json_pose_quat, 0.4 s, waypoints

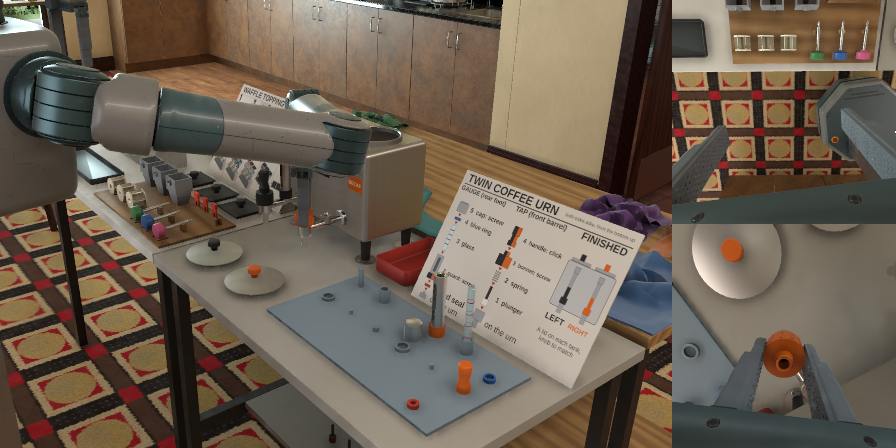R 626 -143 131, -1 1 -100, 74 67 0, 41. L 420 473 431, 0 0 -100, 0 -100 0, 128. Base. Camera -402 -1267 790, 65 64 -41, 71 -71 1
{"right": {"position": [0.626, -0.143, 0.131], "rotation": [0.006, -0.407, -0.913, -0.002], "gripper": 0.041}, "left": {"position": [0.420, 0.473, 0.431], "rotation": [0.001, 1.000, 0.001, -0.001], "gripper": 0.128}, "base": [0.000, 0.000, 0.000]}

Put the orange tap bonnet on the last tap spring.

{"right": {"rotation": [0.006, -0.607, -0.795, -0.002], "gripper": 0.052}, "left": {"position": [0.420, 0.472, 0.431], "rotation": [0.000, 1.000, 0.001, -0.001]}, "base": [0.000, 0.001, 0.000]}
